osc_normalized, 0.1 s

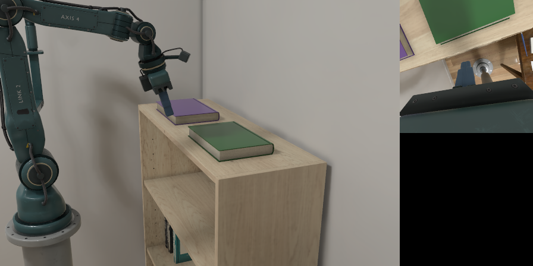R 345 47 1158, 30 5 -95, -9 -99 -8, 0. Camera 25 -1016 1438, 34 89 -30, 93 -36 0

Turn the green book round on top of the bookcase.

[0.065, -0.147, -0.058, -0.024, -0.048, -0.027, 1.00]
